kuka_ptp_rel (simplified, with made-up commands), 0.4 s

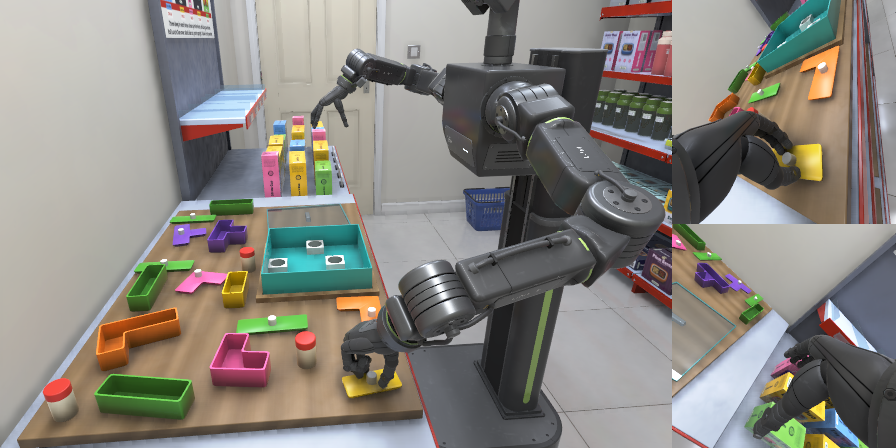R joints 130 92 -115 133 -105 75 -137, 418 -335 242, 0 0 -100, 100 0 0, 81, tips 13 -10 103, 18 89 104, 3 90 105, -11 90 102, -24 88 86. L joints -10 71 10 77 105 -69 -68, 413 529 39, 0 1 -100, -71 71 1, 24, tips 13 -21 105, 20 -57 105, 5 -57 105, -8 -34 55, -17 -33 50. Torso joints 692. Base. Camera 491 1006 490, -6 -91 -40, -100 7 -2

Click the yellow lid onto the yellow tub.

L: GRIP(13.7)
L: SET_thumb({thumb_x -0.1, thumb_y -5.6, thumb_z 0.7})
L: SET_index({index_x -0.1, index_y 4.1, index_z 0.0})
L: SET_middle({middle_x 0.0, middle_y 4.1, middle_z -0.1})
